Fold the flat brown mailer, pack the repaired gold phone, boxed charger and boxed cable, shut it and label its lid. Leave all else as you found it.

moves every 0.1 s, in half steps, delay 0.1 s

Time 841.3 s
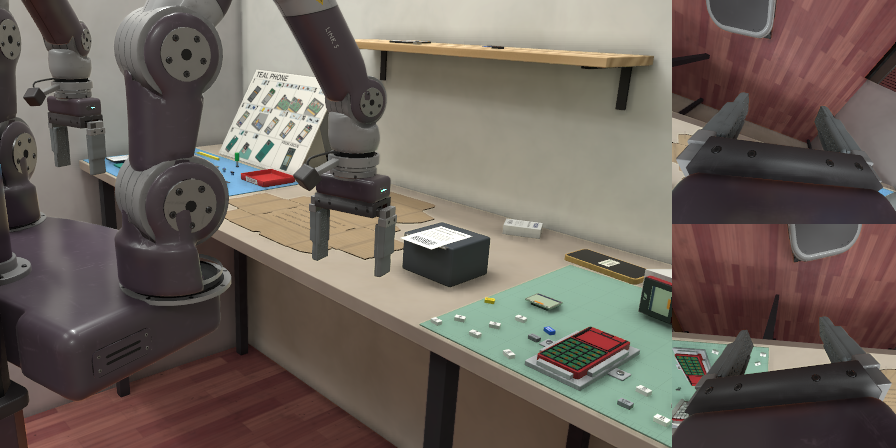C517 R506583469499600499416500555094e470472445 L381569551499600500417499555094e376469497

hold
R500494500 L500494498
R500480500e498482500 L500480498e500482500
R500462498e500464500 L498462500e500464500
R500452498e498454498 L498452500e500456500
R498452498e496456498 L500452498e500458496
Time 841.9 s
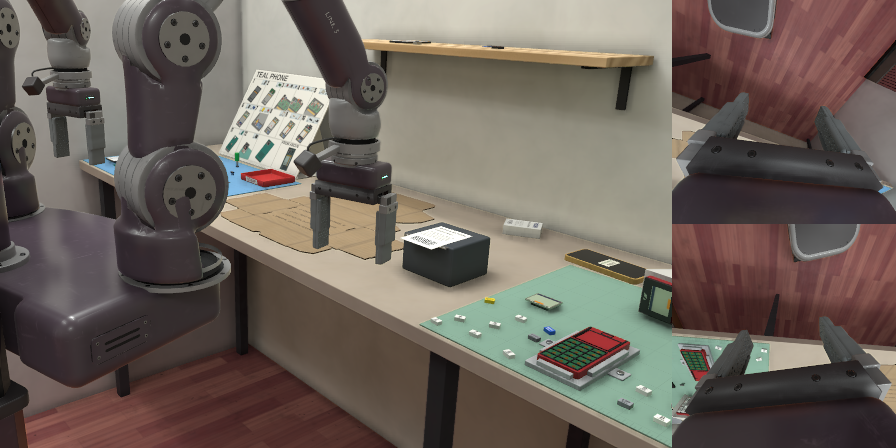C517 R506576469499600499416500555094e470466444 L381562551499600500417499555094e376463496

R498456500e498458500 L500456498e500460498
R500468500e506464504 L500468498e500462506
Re508478506 Le500476508
L500498500
hold
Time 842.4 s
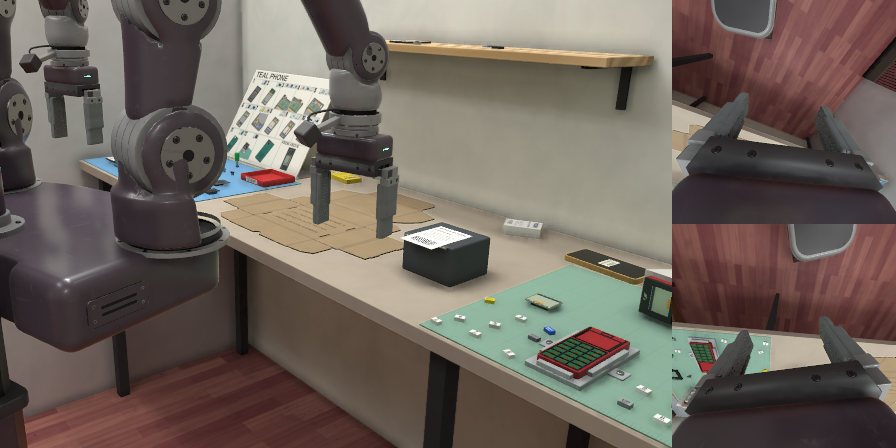C517 R506569469499600499416500555094e471458445 L381556551499600500417499555094e376455497

hold
hold
R498498498
B504504498
B510511493
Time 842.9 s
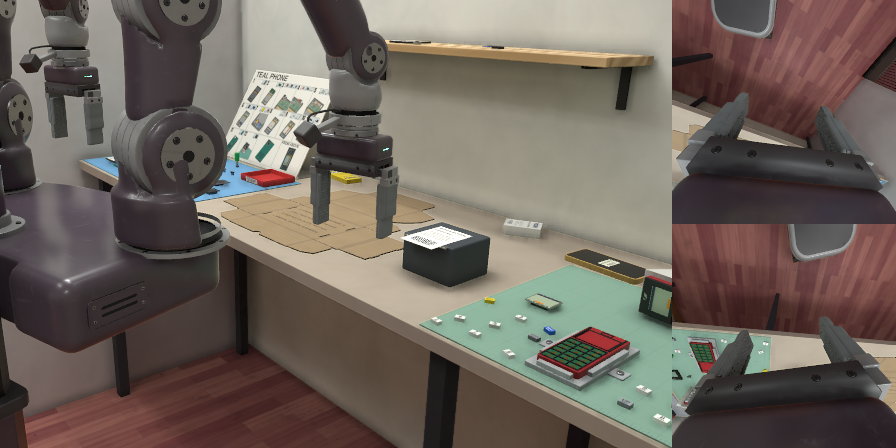C517 R506569469499600500416500555094e470458445 L381555551499600500417499555094e376455497

B518519488
B525526484
B531533480
B536538476
B541542473
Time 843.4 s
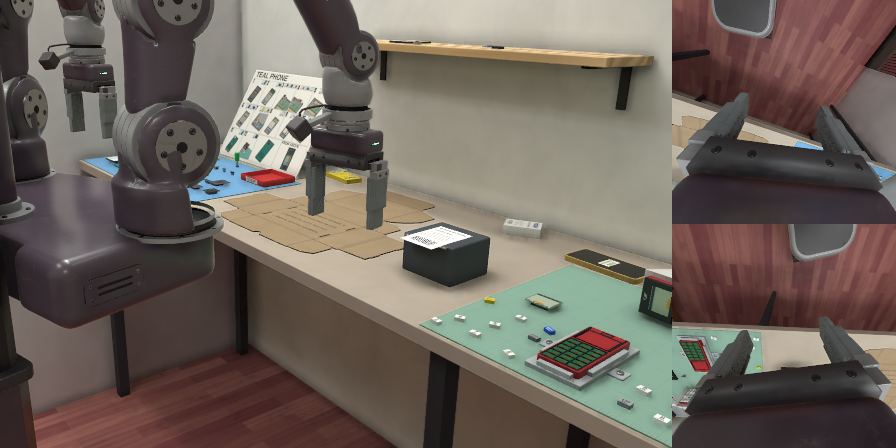C517 R503569483499600500420500560094e465458461 L383556574499600500421499561094e375455520

B544545471
B545548470
B546548470
B546547471
B544545472
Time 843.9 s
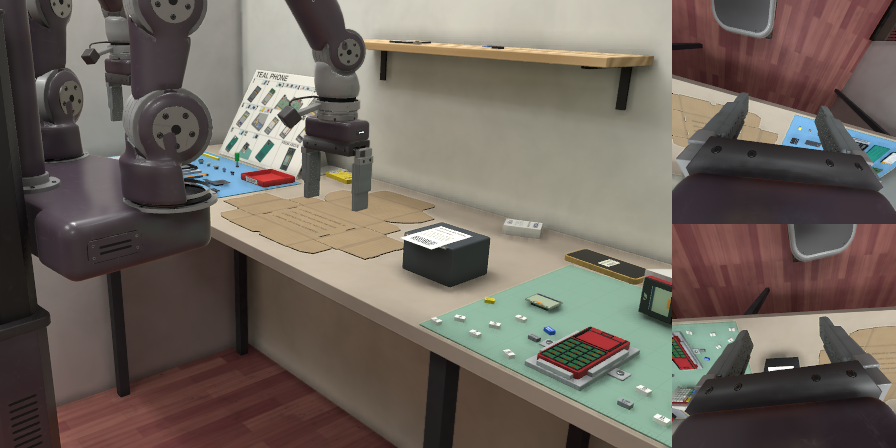C517 R500569508499600499428500569094e460458490 L391556611499600500428499569094e377455558

B541543473
B537538475
B531533479
B525527484
B518520488
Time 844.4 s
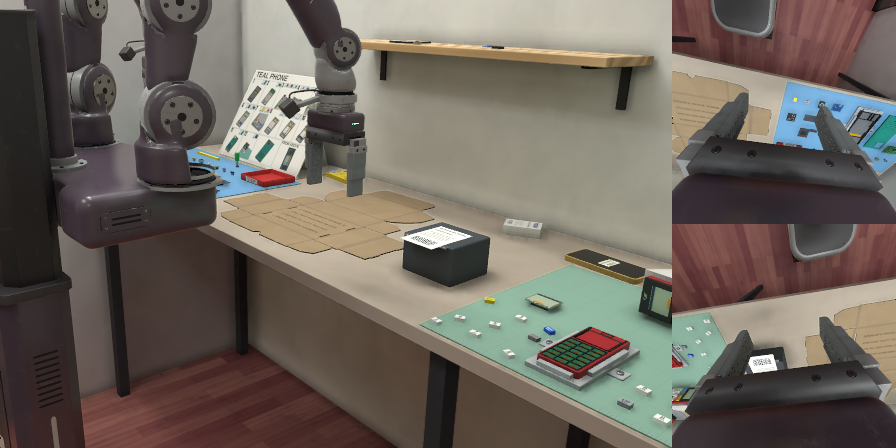C517 R499569527499600499434500575094e458458512 L400556639499600500434500575094e381455587

B511512492
hold
hold
hold
hold
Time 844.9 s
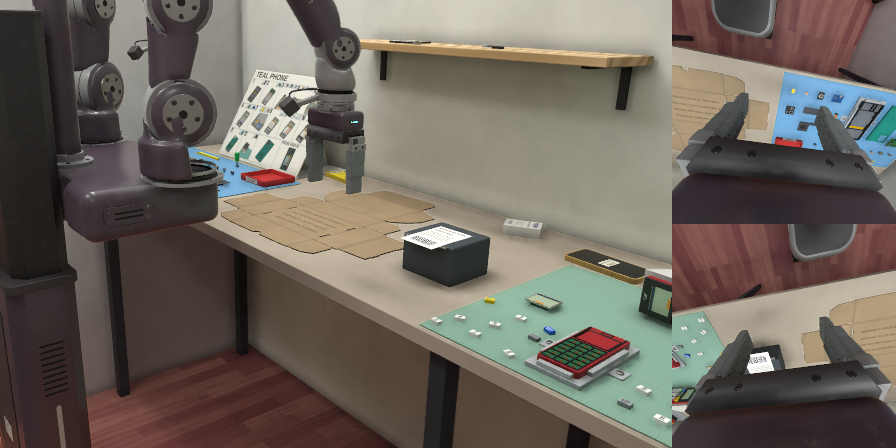C517 R499569528499600500435500576094e458458515 L401555642499600500435499576094e382455591

hold
hold
hold
hold
R500500500500500500460 L500500498500500500460
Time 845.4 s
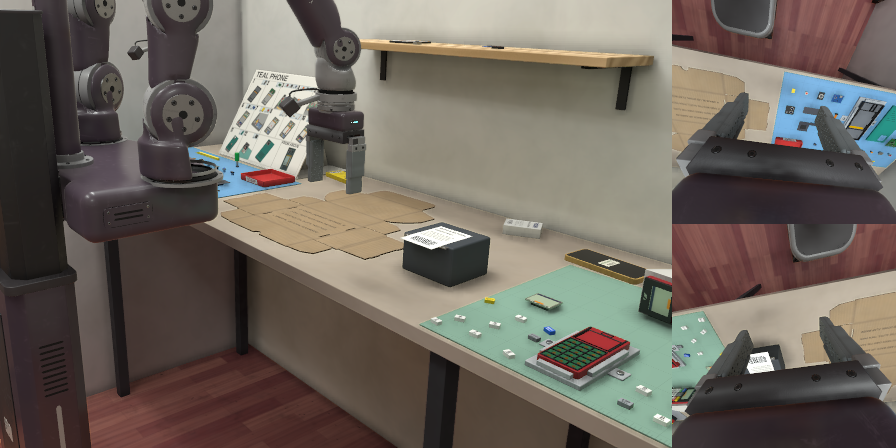C517 R499569529499600499435500576094e458458515 L402556642499600500435499576094e382455591

R504506512500500500460 L510506502500500500460
R511516530502500500474 L526516507500500498460
R524530557504500502500 L551534514498500498486
R535542581504500502500 L573550521498500498500
R543550597504500502500 L587558525498498496500
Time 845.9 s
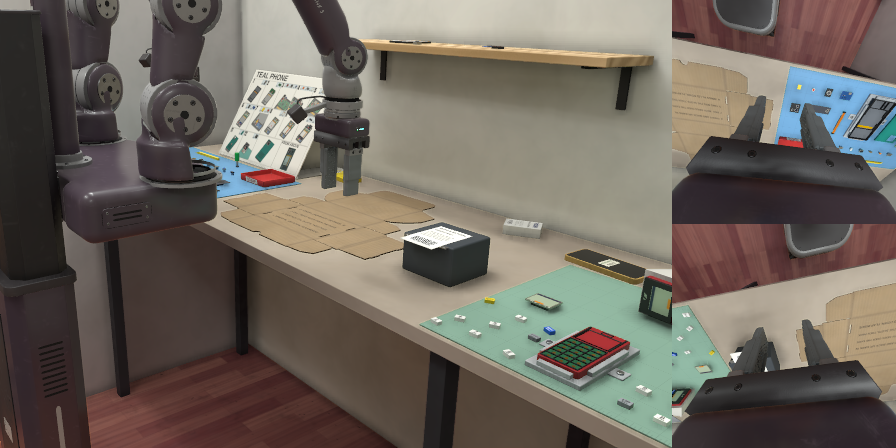C517 R504575540498600501435498576050e468463522 L412563645500600499435501576049e389458601

R544552603506500502500 L593562527498498494500
R542554603506500502500 L593564527498500494500
R542554603506502500500 L593564525498500494500
R542552603508500500500 L593562525
R544552603508500500500 L595562525500498494500
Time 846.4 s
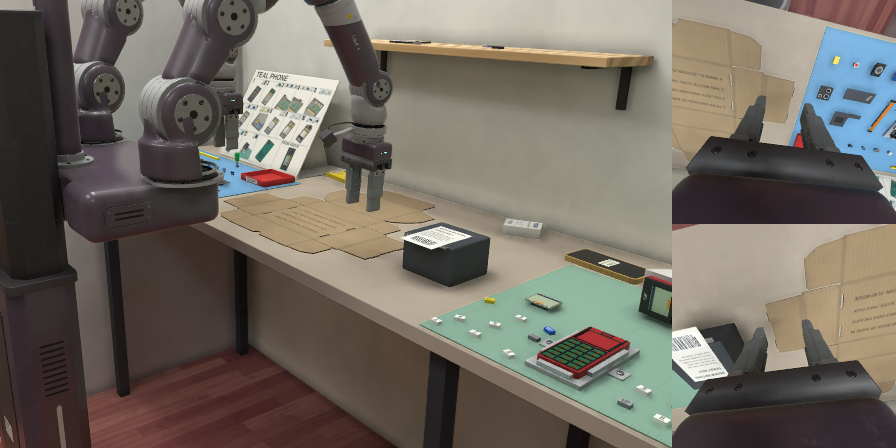C517 R516590568496600504435494576050e484478541 L437581653503600496435504576049e408471618

R544552603508500502500 L595562525498498494500
R542552603508500502500 L595562525498500494500
R539550597 L595562525498500494500
R537546589506500500500 L595562525500500492500
R528532565 L589558525500498492500
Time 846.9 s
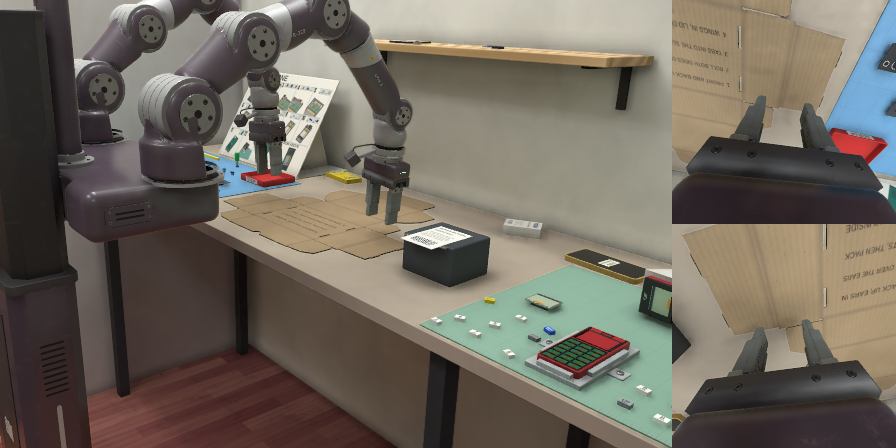C517 R528604595494600508435490576050e492501556 L463599660506600494434509575049e425491628

R517520539506500500500 L579552521
R507508520 L559538514500500496500
L536522509500500496500
L516508503
L504500500
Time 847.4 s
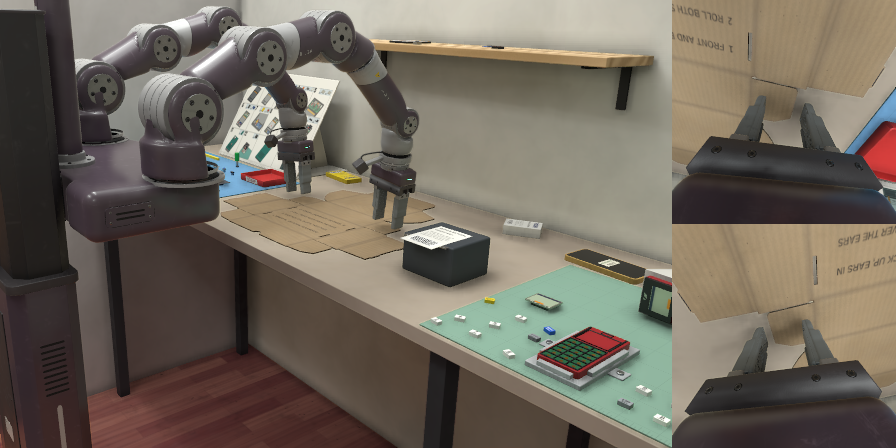C517 R531607600494599510435488575050e494506559 L477608664509599493434511574049e433506631

hold
R500498498
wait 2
R498496498
L496496498
hold
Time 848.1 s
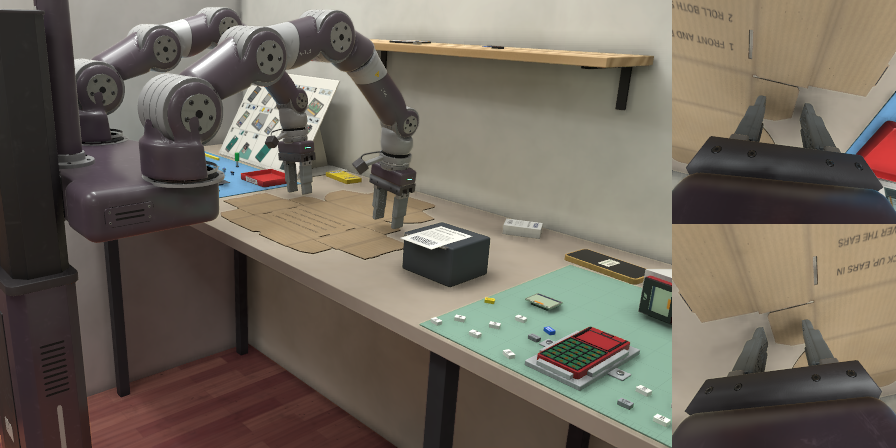C517 R531607600494599510435488575050e494506558 L477608664509599493434511574049e433505631

hold
R498498498
hold
R502504498 L500504500
R508518500 L504518504
R508526502498500498500 L504526502
R502522504 L504522498502500502500
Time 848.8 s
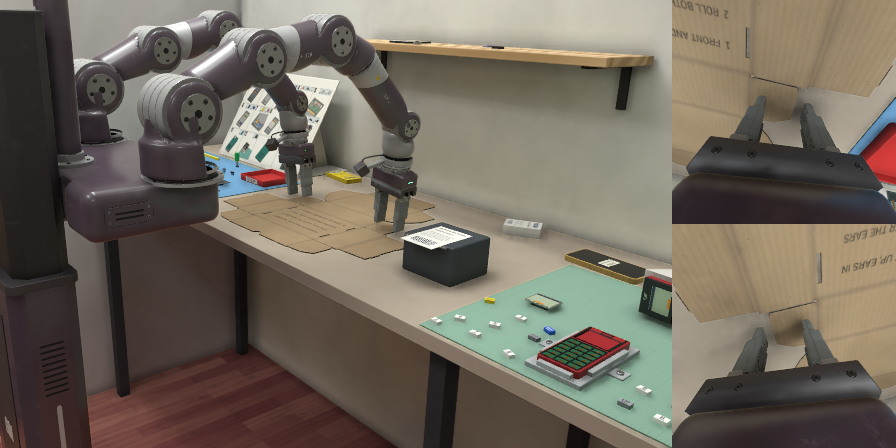C517 R532611601495599510435489575050e495510559 L478611664509599493434511574049e434509632

R494514504498500498500 L504514494
R488510508498500496500 L508510490504500502500
R484510515 L511510484
R483508517 L515508481
R484508515502502502500 L513508484
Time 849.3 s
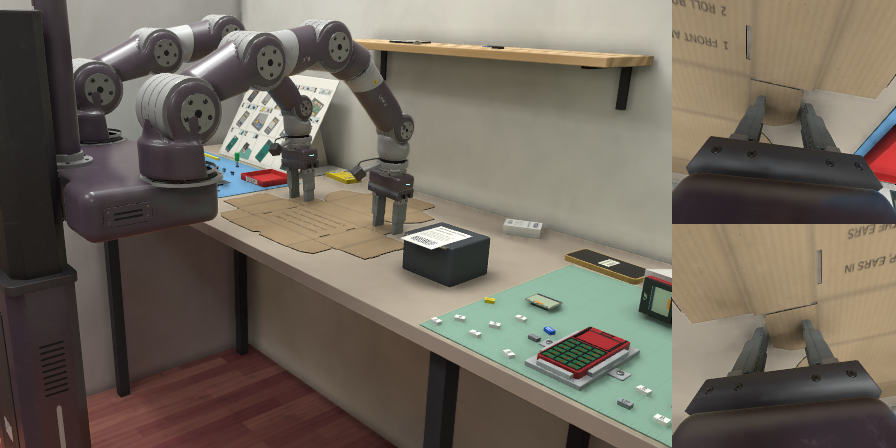C517 R530611603498600506435494576050e493511562 L479612663506600497434506575050e436510630

L510508488
hold
hold
R494500504 L506500492498500498500
R494494502 L506494490
